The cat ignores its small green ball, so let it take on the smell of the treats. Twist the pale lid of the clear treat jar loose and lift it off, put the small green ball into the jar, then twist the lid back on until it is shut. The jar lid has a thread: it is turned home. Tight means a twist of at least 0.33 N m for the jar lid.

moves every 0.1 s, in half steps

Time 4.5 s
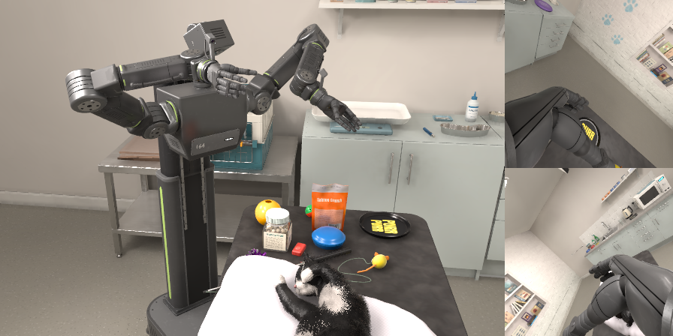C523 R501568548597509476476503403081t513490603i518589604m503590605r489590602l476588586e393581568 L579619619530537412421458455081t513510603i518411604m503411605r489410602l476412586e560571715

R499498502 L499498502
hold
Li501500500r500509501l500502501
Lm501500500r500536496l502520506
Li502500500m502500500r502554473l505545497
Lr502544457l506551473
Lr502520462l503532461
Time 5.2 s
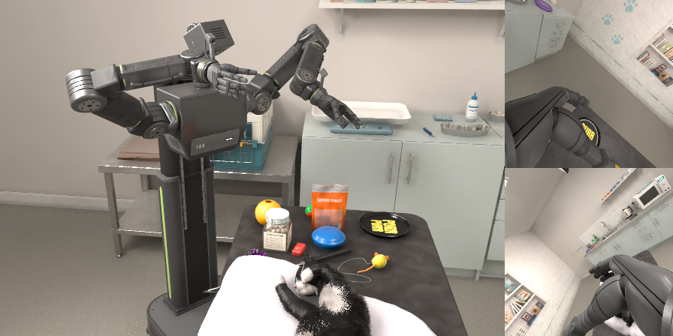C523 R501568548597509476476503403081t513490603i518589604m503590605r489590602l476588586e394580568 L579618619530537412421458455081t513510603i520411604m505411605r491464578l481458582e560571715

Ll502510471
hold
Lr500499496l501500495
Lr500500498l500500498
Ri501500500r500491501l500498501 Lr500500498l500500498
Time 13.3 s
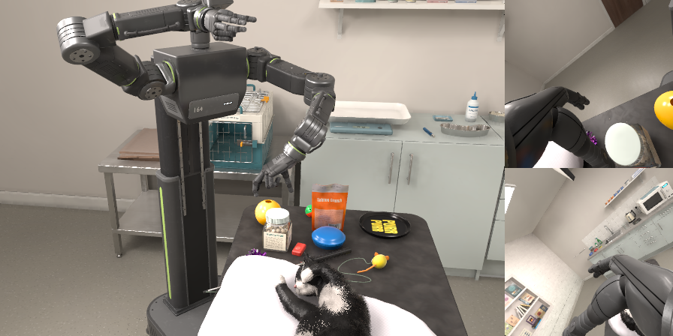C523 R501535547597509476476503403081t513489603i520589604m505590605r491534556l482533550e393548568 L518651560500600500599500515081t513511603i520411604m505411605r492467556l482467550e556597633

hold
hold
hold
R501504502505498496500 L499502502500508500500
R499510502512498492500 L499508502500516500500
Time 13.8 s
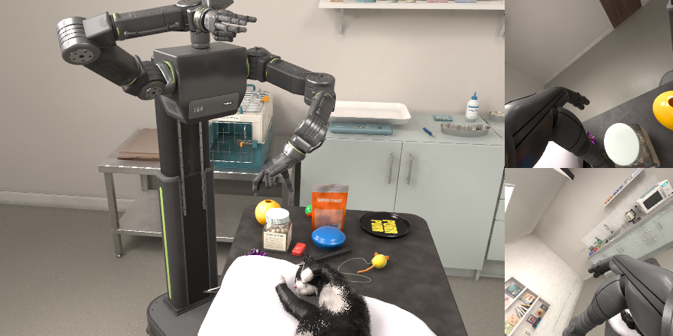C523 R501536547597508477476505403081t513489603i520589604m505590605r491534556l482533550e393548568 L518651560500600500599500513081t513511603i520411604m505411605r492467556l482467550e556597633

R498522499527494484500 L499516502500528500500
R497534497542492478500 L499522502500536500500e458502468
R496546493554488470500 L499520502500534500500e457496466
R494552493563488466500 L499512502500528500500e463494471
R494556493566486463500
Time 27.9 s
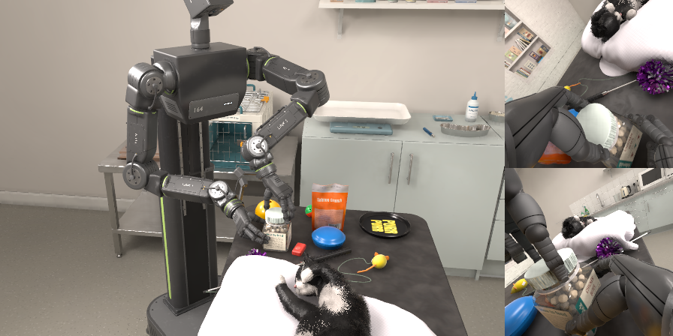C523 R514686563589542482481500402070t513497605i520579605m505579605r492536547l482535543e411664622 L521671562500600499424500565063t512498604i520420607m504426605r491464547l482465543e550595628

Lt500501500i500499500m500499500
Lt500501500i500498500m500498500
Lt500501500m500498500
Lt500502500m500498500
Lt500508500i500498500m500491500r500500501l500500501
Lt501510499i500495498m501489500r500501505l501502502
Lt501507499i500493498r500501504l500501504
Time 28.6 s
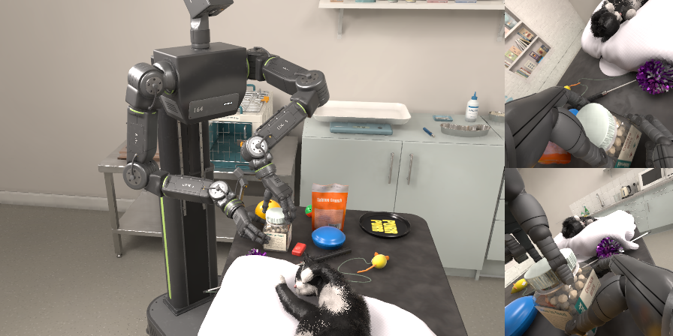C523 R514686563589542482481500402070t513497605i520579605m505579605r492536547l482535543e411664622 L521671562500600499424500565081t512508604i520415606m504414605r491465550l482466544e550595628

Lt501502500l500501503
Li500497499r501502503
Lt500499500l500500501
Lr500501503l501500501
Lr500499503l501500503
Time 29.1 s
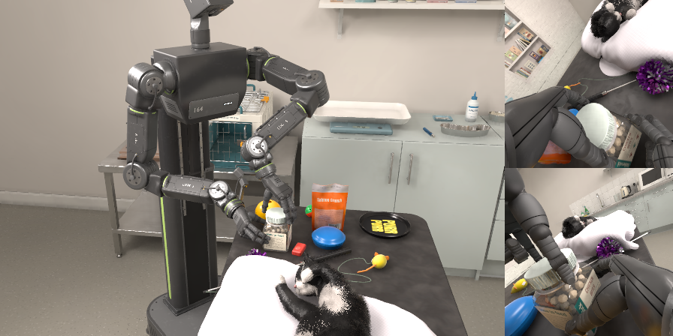C523 R514686563589542482481500402070t513497605i520579605m505579605r492536547l482535543e411664622 L521671562500600499424500565081t513508604i520411604m505412605r492467554l482467547e550595628

L501498502500508500500
L501498502500528500500
L501498502500554500500i500501500
L501500502501582502500i500502501e551496540
L501498502501602502500
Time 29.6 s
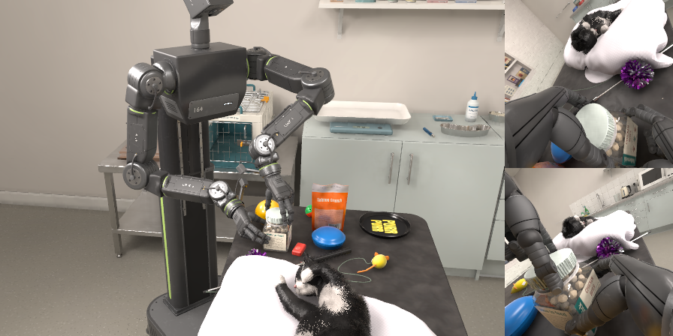C523 R514686563589542482481500402070t513497605i520579605m505579605r492536547l482535543e411664622 L521671562500600501452499587081t513509604i520412605m505412605r492466556l482467550e555594631

L501498502500612500500
L501496502498612501500e533464528
L501498502499598502500
L501496502499584502500
L501496502499572502500e478442481
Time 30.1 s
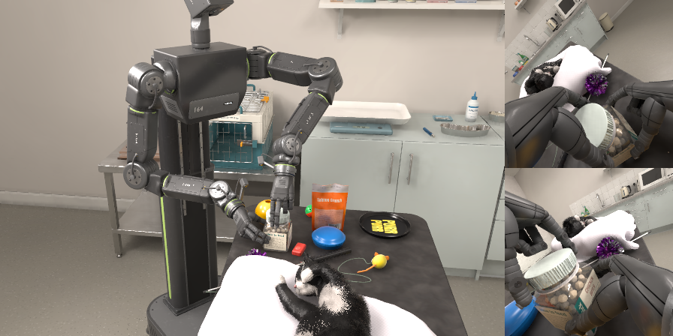C523 R515686563589542482481500402070t513497605i520579605m505579605r492536547l482535543e411664622 L521672562500600501525499597081t513509604i520413605m505412605r492466556l482467550e561587637

L501496498498564501500e484470486
L501494496498556501500
L499496496498554501500e529576531
Rt501531500i499483501 L499498502499554502500
L502500506499564502500
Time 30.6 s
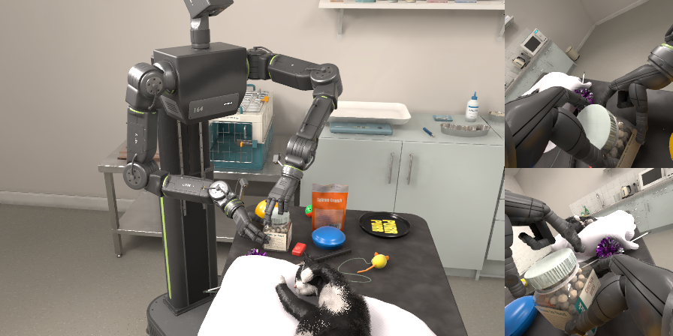C523 R515686563589542482481500402070t513497605i520579606m505579605r492536547l482535543e411664622 L521671561500600501563499578081t513509604i520413605m505412605r492466556l482467550e562592638

L501498504500584500500
L499498502500602500500
L496500501498614501500
L496500501499610502500e413528435
L497498503499596502500
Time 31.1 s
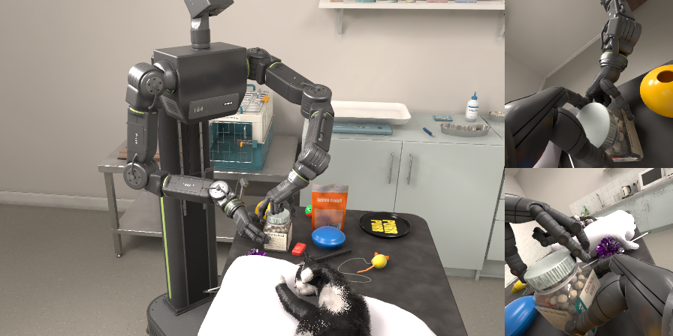C523 R515686563589542482481500402070t513497605i520579606m505578606r492536547l482535543e411664622 L521671561499600500599500512081t513509604i520413605m505412605r492466556l482467550e554607633

L497496503500570500500
L497498503499540498500
hold
hold
Lt500492501i500505500m500505500
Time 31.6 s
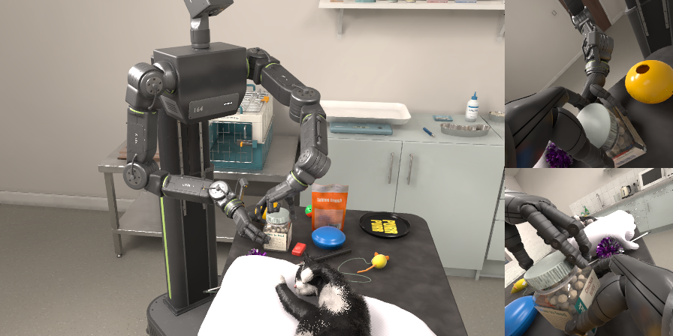C523 R514686563589542482481500402070t513497605i520579606m505578606r492536547l482535543e411664622 L521671561499600500599501488081t513508604i520413605m505412605r492466556l482467550e544607626

hold
Lt500493501i500504500m500505500
Lt500495500i500505500m500505500
Lt500495500i500505500m500505500
Lt500501500i500505500m500505500
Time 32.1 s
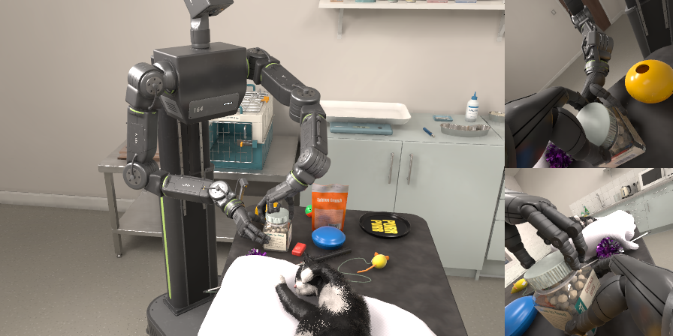C523 R514686563589542482481500402070t513497605i520579606m505578606r492536547l482535543e411664622 L521671561500600500599500488065t513499604i520422605m505421605r492466556l482467550e544607626

Li500505500m500505500
Li501500500m500505500
Li500499500m500505500
Lm500505500
Lt500489501i499506500r500500499
Lt501476500i499513500m500510498r500500497l500500498
Lt502464496i499518499m500517496
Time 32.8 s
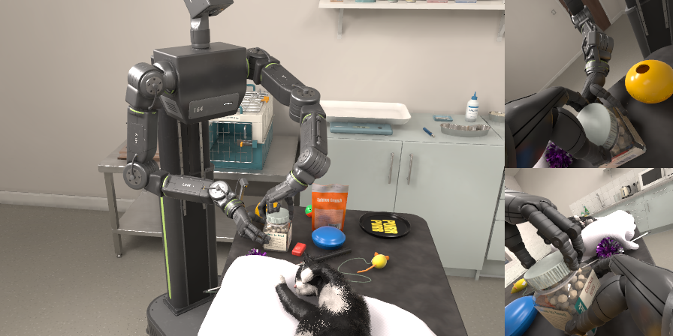C523 R514686563589542482481500402070t513497605i520579606m506578606r492536547l482535543e411664622 L521671561500600500599500488061t513499605i520425605m505426605r492466555l482467549e544607626

hold
L499498502500490500500t501466495i499518498m500518496r500500498l501500498
L499498502500468500500r500500498
L501498502500440500500i498517499r500500498l500500498e564494542
L503498503500412500500
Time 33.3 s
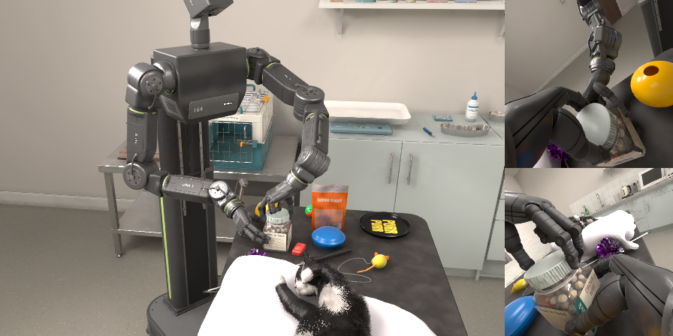C523 R514686563589542483481500402070t513497605i520579606m505578606r492536547l482535543e411664622 L521671561501600501600499505060t512499605i521426605m505427605r492466551l483467546e549607630

L501496504500394500500r500500498l500500498e584468562
L501496504498386501500
L499496502498392501500e548430532
L497496503497410503500t503466496r499499498l500499499e520416505
L497496503499428502500
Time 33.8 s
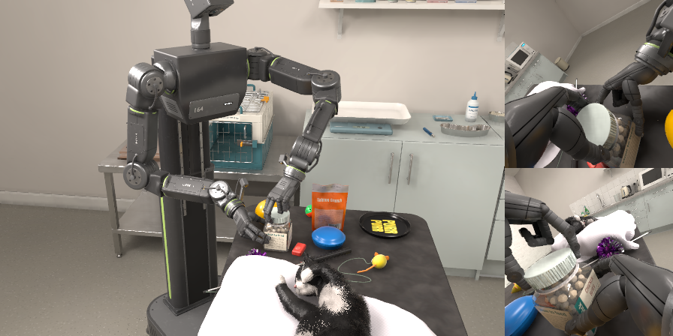C523 R515686563589542483481500402070t513497605i520579606m506578606r492536547l482535543e411664622 L521671561501600501567499574060t512499605i520426605m505427605r492466549l482466544e563595639

L497496503499438502500e475408472
Rt501530501m499481498 L497498505500440500500e480440481
L495498505501436502500e505504503
L497498503500428500500m500517497r500499499l500499499
L500498500500418500500
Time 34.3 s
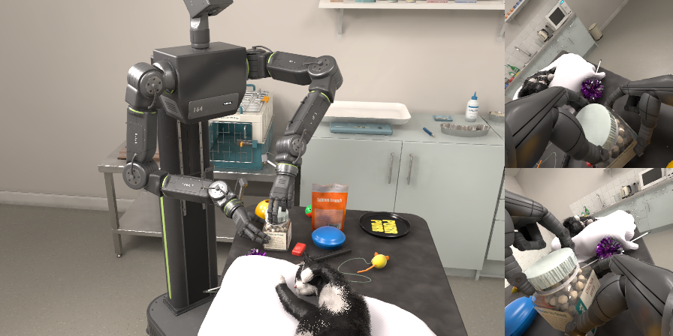C523 R514686563589542483481500402070t512495604i520578606m505578606r492536547l482535543e411664622 L520671562500600501526499597059t511498605i520426605m505427605r491465548l482465543e562587637

L502498499498404499500e495550497
L500498500498392499500t506466496r500499499
L498496499499384498500
L498496499500388500500e446526455
L498498501500402500500e443506453
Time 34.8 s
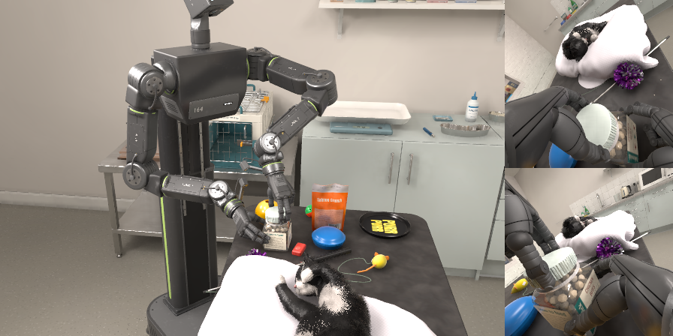C523 R514686563589542483481500402070t514496605i520578606m505578606r492536547l482535543e411664622 L521671561499600500451500587060t512499605i520426605m505427605r491464547l482465543e557597634

L499496502499424498500e443484453
L499488502501454498500e462474469
L499480502e478472481
L499476502e492476492
Rt499531500 L499476504
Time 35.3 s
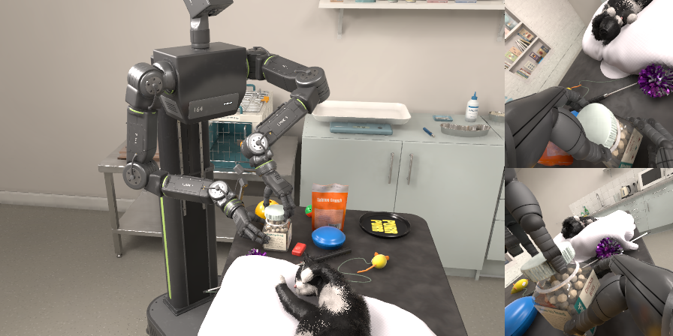C523 R514686563589542482481500402070t514496605i520578606m505578606r492536547l482535543e411664622 L521668561500600499424500565060t514499605i520426605m505427605r492464547l482465543e550592628

hold
L501492502
Lt500466496
hold
Lt499466496
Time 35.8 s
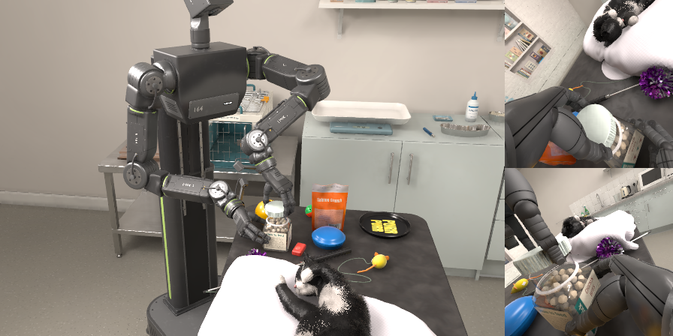C523 R514686563589542482481500402070t513496605i520578606m505578606r492536547l482535543e411664622 L521666561500600500424500565059t516498605i520427605m505427605r492464547l482465543e550591628

hold
hold
hold
Lt499466496
hold
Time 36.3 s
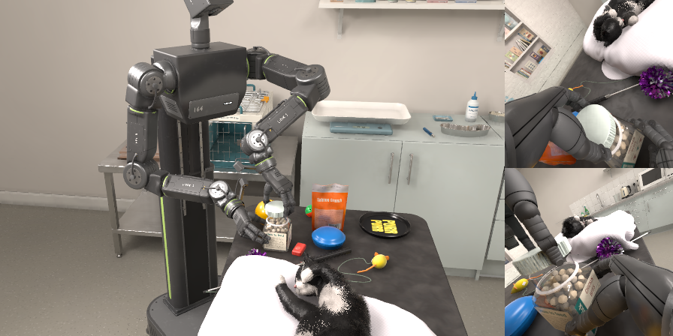C523 R514686563589542482481500402070t513496605i520578606m505578606r492536547l482535543e411664622 L521666561500600500424500565059t514498605i520427605m505427605r492464547l482465543e550591628

hold
hold
hold
hold
hold
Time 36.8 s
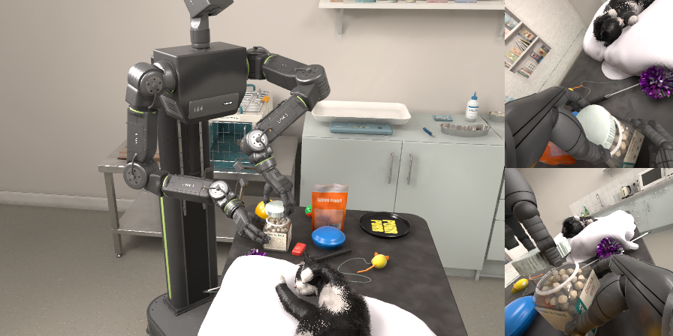C523 R514686563589542482481500402070t513496605i520578606m505578606r492536547l482535543e411664622 L521666561500600500424500565059t513499605i520427605m505427605r492464547l482465543e550591628

hold
hold
hold
hold
hold
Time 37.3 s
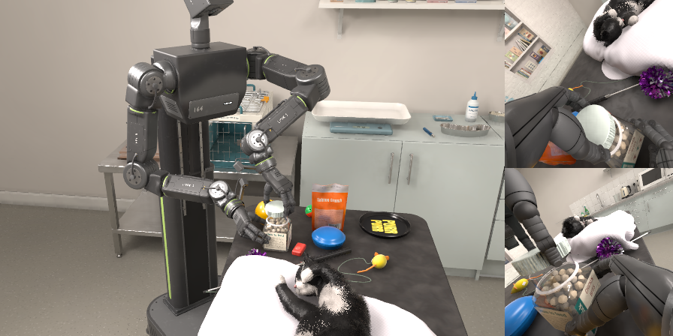C523 R514686563589542482481500402070t513496605i520578606m505578606r492536547l482535543e411664622 L521666561500600500424500565059t513499605i520427605m505427605r492464547l482465543e550591628

hold
hold
hold
hold
hold
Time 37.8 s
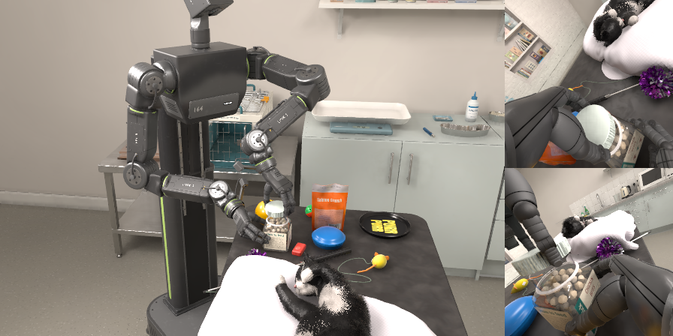C523 R514686563589542482481500402070t513496605i520578606m505578606r492536547l482535543e411664622 L521666561500600500424500565059t513499605i520427605m505427605r492464547l482465543e550591628

hold
hold
hold
hold
hold
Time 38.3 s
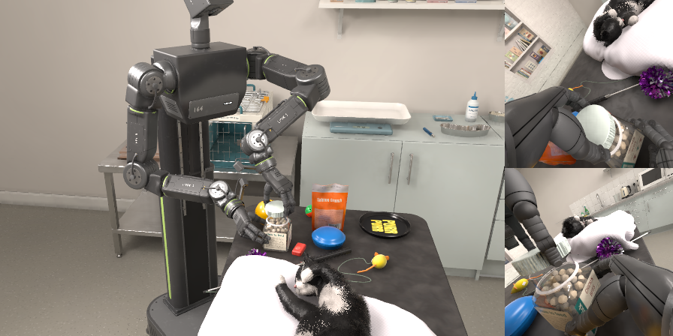C523 R514686563589542482481500402070t513496605i520578606m505578606r492536547l482535543e411664622 L521666561500600500424500565059t513499605i520427605m505427605r492464547l482465543e550591628

hold
hold
hold
hold
hold
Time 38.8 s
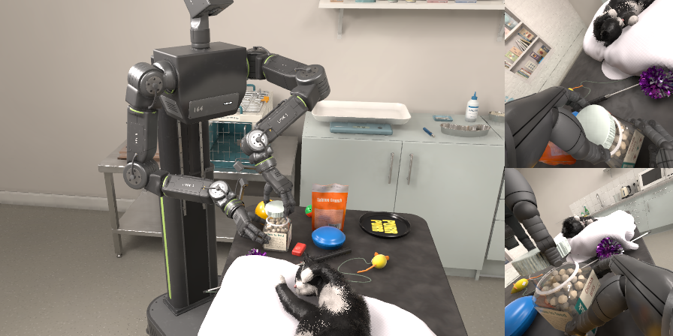C523 R514686563589542482481500402070t513496605i520578606m505578606r492536547l482535543e411664622 L521666561500600500424500565059t513499605i520427605m505427605r492464547l482465543e550591628

hold
hold
hold
hold
hold
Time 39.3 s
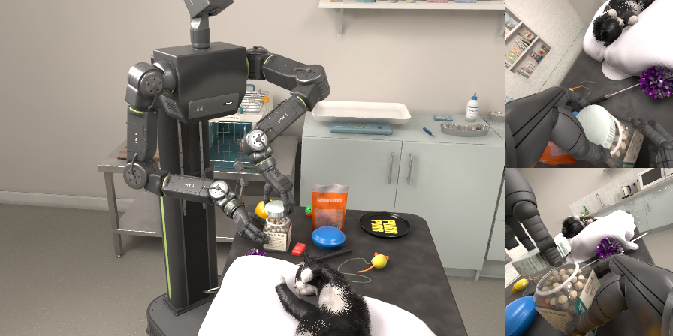C523 R514686563589542482481500402070t513496605i520578606m505578606r492536547l482535543e411664622 L521666561500600500424500565059t513499605i520427605m505427605r492464547l482465543e550591628

hold
hold
hold
hold
hold
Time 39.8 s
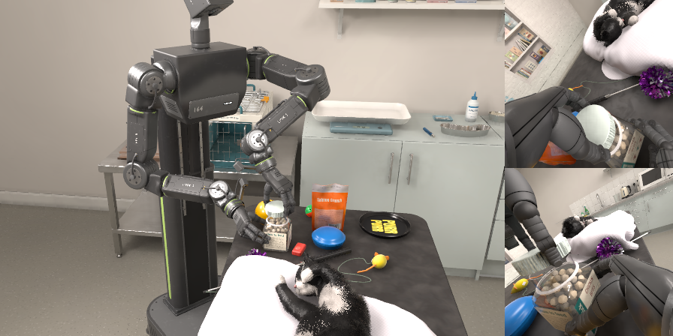C523 R514686563589542482481500402070t513496605i520578606m505578606r492536547l482535543e411664622 L521666561500600500424500565059t513499605i520427605m505427605r492464547l482465543e550591628

hold
hold
hold
hold
hold
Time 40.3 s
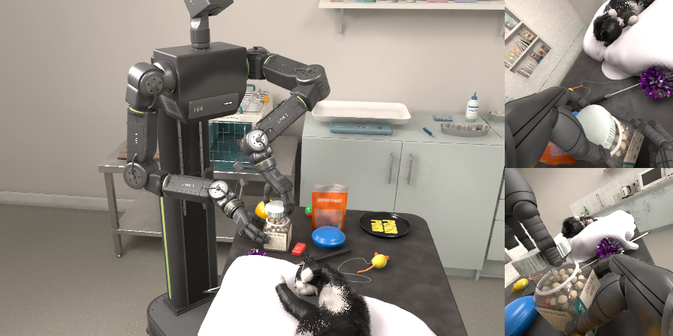C523 R514686563589542482481500402070t513496605i520578606m505578606r492536547l482535543e411664622 L521666561500600500424500565059t513499605i520427605m505427605r492464547l482465543e550591628

hold
hold
hold
hold
hold
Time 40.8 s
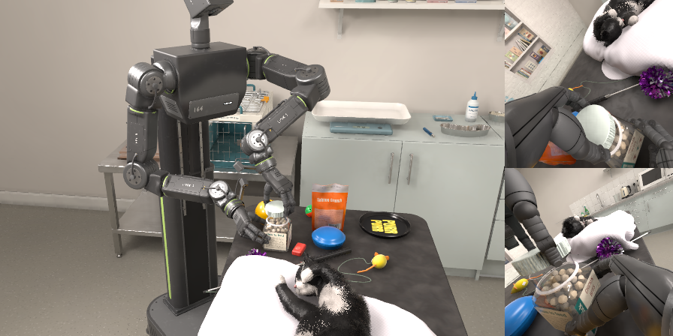C523 R514686563589542482481500402070t513496605i520578606m505578606r492536547l482535543e411664622 L521666561500600500424500565059t513499605i520427605m505427605r492464547l482465543e550591628

hold
hold
hold
hold
hold
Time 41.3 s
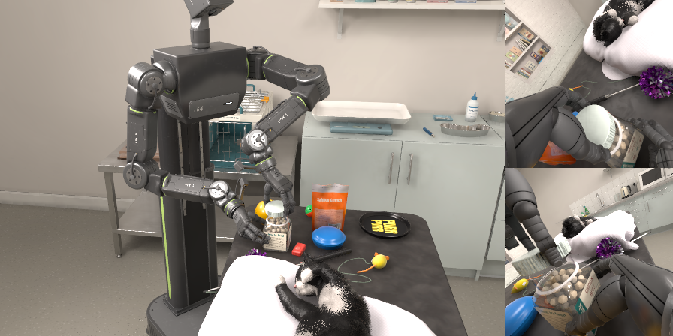C523 R514686563589542482481500402070t513496605i520578606m505578606r492536547l482535543e411664622 L521666561500600500424500565059t513499605i520427605m505427605r492464547l482465543e550591628

hold
hold
hold
hold
hold
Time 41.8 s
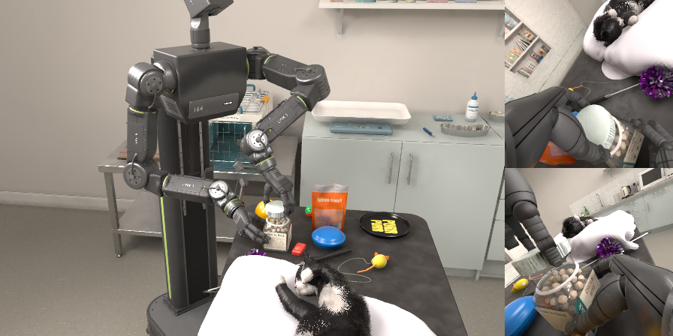C523 R514686563589542482481500402070t513496605i520578606m505578606r492536547l482535543e411664622 L521666561500600500424500565059t513499605i520427605m505427605r492464547l482465543e550591628

hold
hold
hold
hold
hold
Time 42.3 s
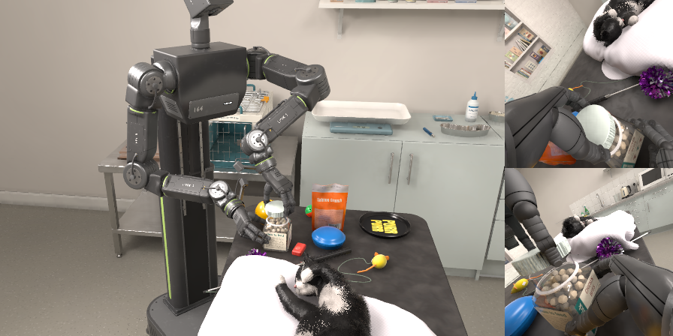C523 R514686563589542482481500402070t513496605i520578606m505578606r492536547l482535543e411664622 L521666561500600500424500565059t513499605i520427605m505427605r492464547l482465543e550591628

hold
hold
Rt500524502i499486501m500485499 L501488502
Rt500509502i500495501m500494500 L502474501t500471497i499513499m501515498e502472499
Rt500499500i500501500m500501500 L518452497t500474498i499512499m501513498e505448505
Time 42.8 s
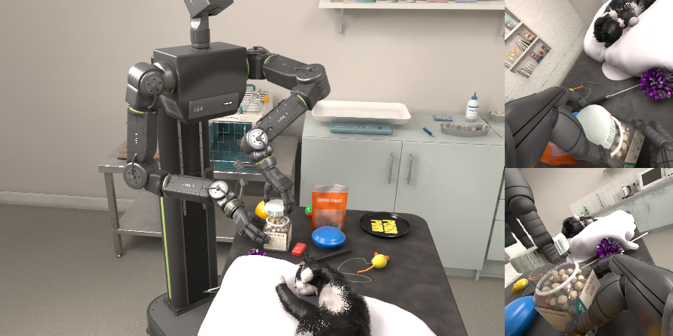C523 R514686563589542482481500402071t512495604i520579606m505578606r492536547l482535543e411664622 L521665561500600500424500565059t513498605i520427605m505427605r492464547l482465543e551589628

Ri500501500 L537438492t499476498i499510499e514440513
Rt500500501i500502500m500502500 L570442485t500478499m500512499
Rt500499500i500502500m500502500 L599456476t500479499i498509500
Rt500497499i500503500m500506500r500500501l500500501 L619476471t501480500m500511499
Ri500506498m500509499r500498503l501498502 L625488471t501481500
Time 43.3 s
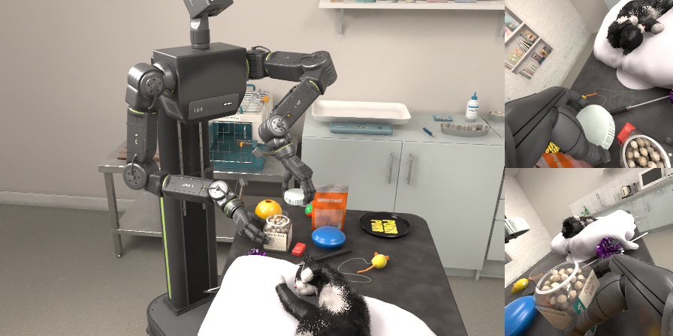C523 R514686563589542483481500402080t513491604i520583606m505582606r492536547l482535543e411664622 L537654557500600500424500565060t512499605i520427605m505426606r492464547l482465543e556581633

Rt500498499i499507498r500499503l500499502 L617496474i499509500
R497498503t500499500r500499505l500499504 L602498478t501481500i499508500
R489496505i500502500 L576498483
R477490506 L549498490m501510499
R459482509r500500502l500500501 L526498495t501482500
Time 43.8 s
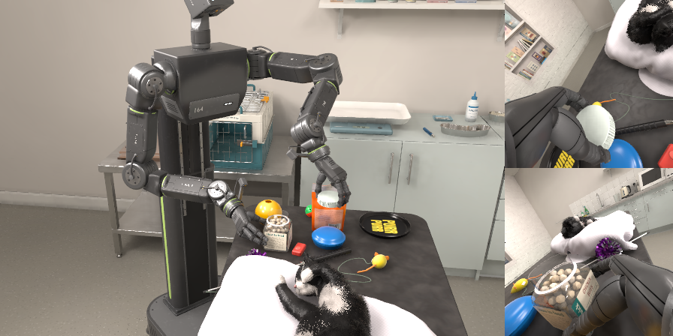C523 R513686563589542482481500402081t513489603i520590604m505590605r492535553l482534548e409664623 L558654552499600500424499565060t512499605i520427606m505427606r492464547l482465543e561584637

R446470515495498497500r500499502l501499502
R448446521478490489500r500500501
R458424528461482480500r500499501e447484542
R482414547449476475500e473488568
R504418565447472473500t500502500i500498500m500498500e488492561
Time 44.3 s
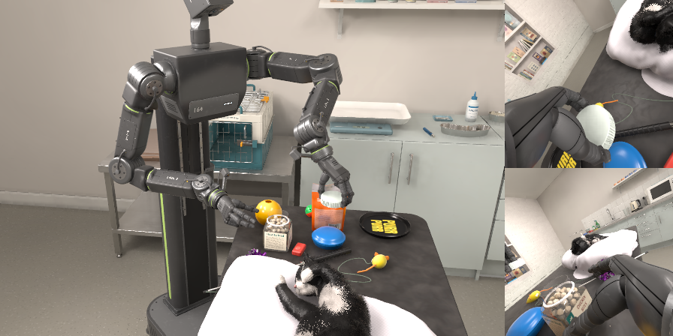C523 R504673568594531483488483402081t513489603i520589604m505590605r492534555l482533550e398661629 L559654552500600500424500565060t513499605i520427606m506426606r492464547l482465543e561584637

R530434585451472480500t500507501i500495501m500495500e498498530
R550448596457474489500t500509501i500495501m500494500e503502497
R569462599466480499500t500507501i500498500m500494500e525508499
R581478598477486508500m500494500e544512510
R590494591491494521500t500502500i500503498e569514533
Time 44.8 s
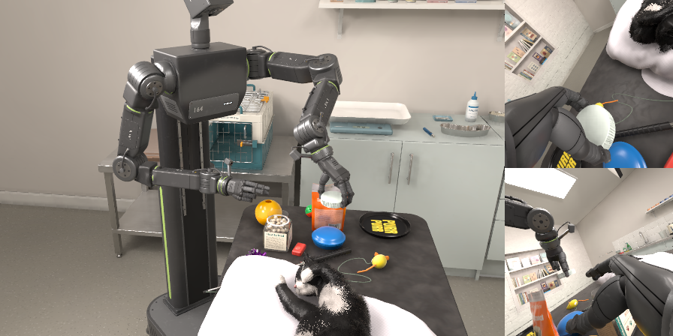C523 R514662587597521492502456410070t513498604i519579607m505582605r492533555l482533550e401662634 L559654552500600500424500565060t513499605i520427606m506426606r492464547l482465543e561584637

R596510585503502532500i500503498e582514525
R599526572517508545500i500503498e594514509
R598544562528510557500t500501500i501507498m500499500e609510503
R586554549533508559500t500507501i500505499m500496500r500500499e609504490
R571554538534506555500t500499500i501504498m500500501r499500500e601500474 Lt502482500m500510499
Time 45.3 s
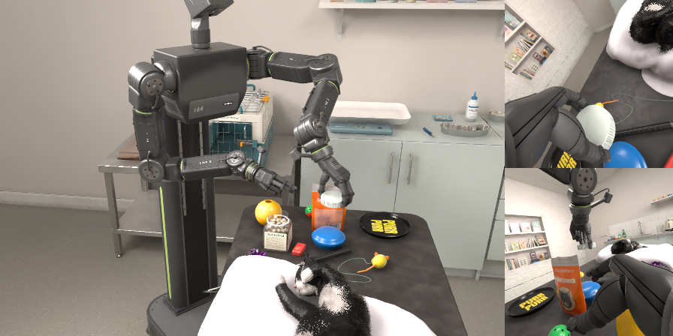C523 R535670602585552491509469405066t513501605i520582607m505578605r492533555l482533550e421664638 L559654552500600500424500565060t513499605i520427606m506426606r492464547l482465543e561584637

R549544528526504542500t500498500i500501499m500501500e578498466
R530530519519502530500i500500499r500500501e556498470
R513516511511500518500i500501499e533498483
Ri500503498e516498491
Ri501503498
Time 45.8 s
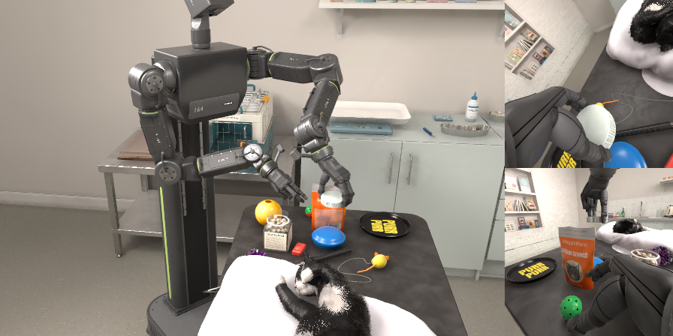C523 R542677606571570498512485402067t513499605i519579607m505579605r492533556l482533550e433664633 L559654552500600500424500565060t514499605i520427606m505427606r492464547l482465543e561584637

R498498501t500504500i500506498m500498500r500500499
Rt500512501i500502500m500494500r500500498l500501499
Rt501519500i500498500m500491500r500500497l500500498
Rt500496499i501503498m500502500r500500501l500500501
Ri501502498l500500501 L496498501
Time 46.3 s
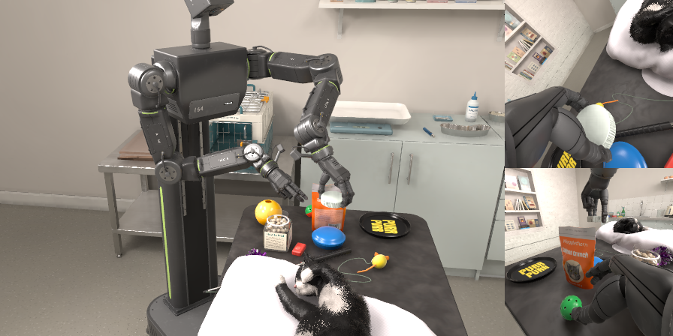C523 R542677606571570498512485402051t513512605i520579607m505573605r492533554l482533549e433664633 L559654552500600500424500565060t514499605i520427606m505427606r492464547l482465543e561584637

R496498499i500501498r500500501 L494498500
Ri500498500 Lt499482500
Rt500498500m500501500
R498500501
hold
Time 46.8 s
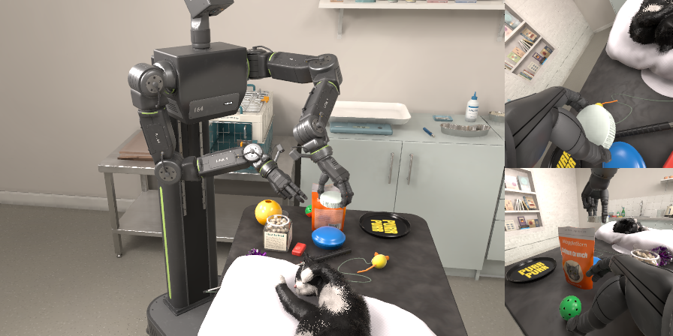C523 R542677606571570498512485402067t513500604i520579606m505579605r492533555l482533550e433664633 L558654552500600500424500565060t513499605i520427606m505427606r492464547l482465543e561584636

Rr500500501
hold
L498498501
hold
hold
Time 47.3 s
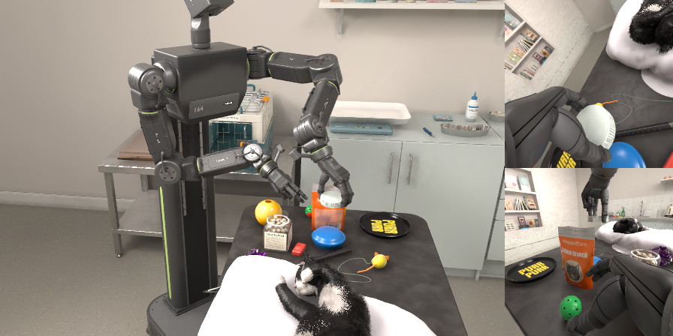C523 R542677606571570498512485402067t513499604i520579606m505579605r492533556l482533550e433664633 L559654552500600500424500565060t513499605i520427606m505427606r492464547l482465543e561584636

hold
hold
hold
hold
hold
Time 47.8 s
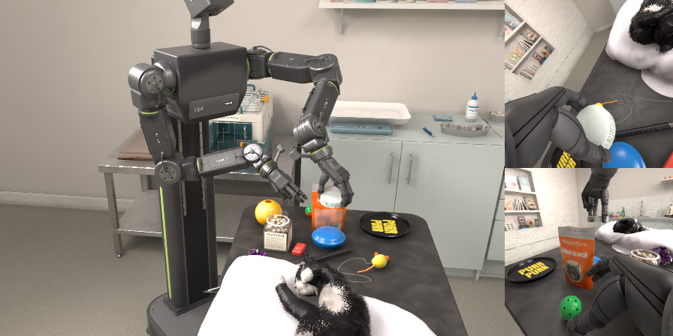C523 R542677606571570498512485402067t513499604i520579606m505579605r492533556l482533550e433664633 L559654552500600500424500565060t513499605i520427606m505427606r492464547l482465543e561584636

hold
hold
hold
hold
hold
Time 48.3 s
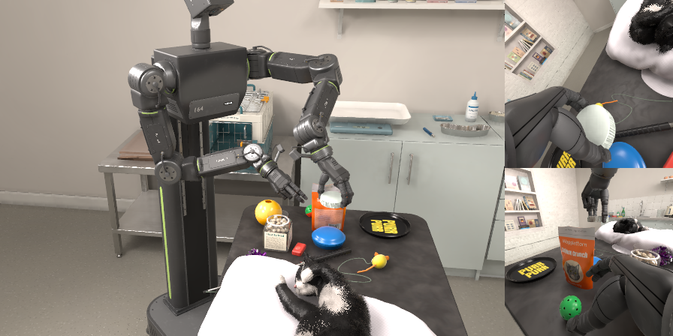C523 R542677606571570498512485402067t513499604i520579606m505579605r492533556l482533550e433664633 L559654552500600500424500565060t513499605i520427606m505427606r492464547l482465543e561584636

R504506499t500503500i500499500m500498500e507500490
R512518499t500504501i500501500m500499500e514500477
R526534495500502500500t500510501i500497500m500496500r500501498l500500499e526498458
R533546493t500501500m500498500r500501500l500500501e534494445
R533550493t500505500i500498500m500497500r500500499l501500500e536490442
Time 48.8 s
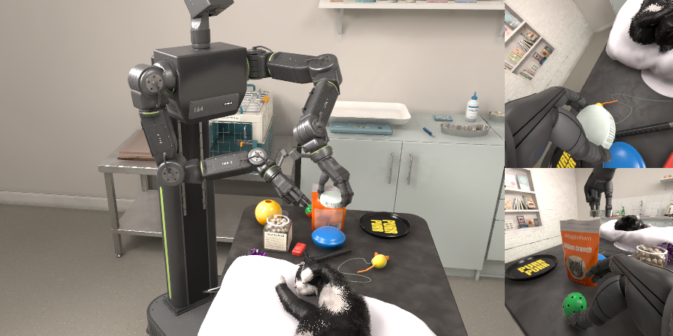C523 R546682606571570498512485402058t513506605i520577606m505576605r492534555l482533549e436663628 L559654552500600500424500565060t513499605i520427606m505427606r492464547l482465543e561584636

R528546494t500497499i500499499m500499500r500500501l500500501e532490452
R520538497i500499500m500501500e525490464
R514530498m500501500e520492474
R506518500t500498500e512494484
hold
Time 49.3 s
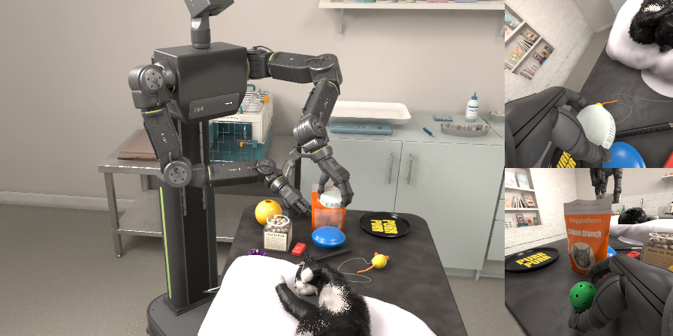C523 R551691605571570497511485402060t512503604i520576606m505576605r492534556l482533550e441662620 L559654552500600500424500565060t513499605i520427606m505427606r492464547l482465543e561584636

hold
Rt500504500i500498500m500497500
Rt500506500i500496500m500495500
Rt500506500m500495500
Rt500505500i500496500m500495500
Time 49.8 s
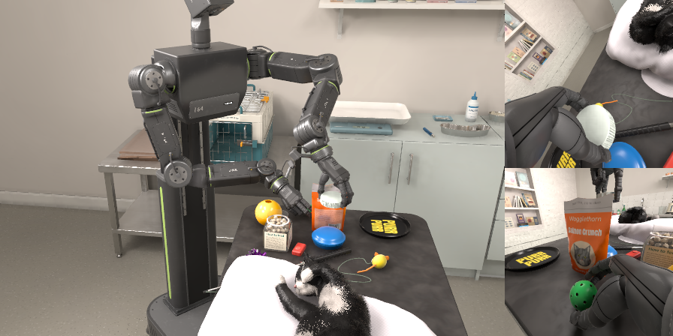C523 R551691605571570498511485402051t513508604i520572606m505571605r492534556l482533550e442661620 L559654552500600500424500565060t513499605i520427606m505427606r492464547l482465543e561584636

Rt500505500i500496500m500495500
Rt500505500i500496500m500495500
Rt500504500i500496500m500495500
Rt500504500i500495500m500495500
Rt500504500i500495500m500495500
